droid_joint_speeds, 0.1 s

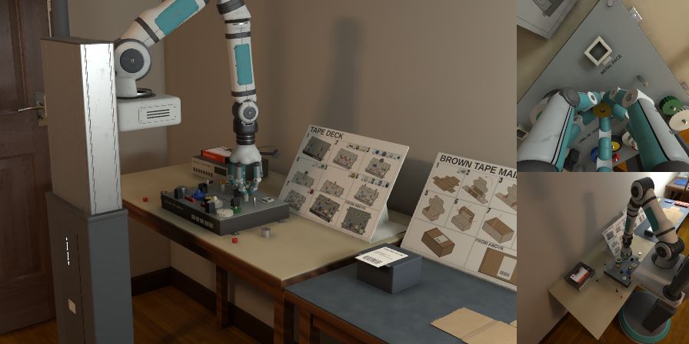R joints 19 43 131 -1 6 171, 391 -117 890, 0 0 -100, -99 15 0, 19, tips 0 -18 146, 15 -7 147, 13 11 146, -7 16 147, -18 -2 146. Torso joints 843. Base. Camera -816 -1682 1484, 60 75 -26, 78 -63 0

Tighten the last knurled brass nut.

[0.01, 0.00, 0.00, -0.03, 0.01, -0.06, 0.97, 0.000, -0.052, 0.027, 0.070, -0.039, 0.040, 0.068, 0.032, 0.030, -0.025, 0.087, 0.050, -0.059, -0.005, 0.031, 0.000, 0.000, 0.000, 0.00]
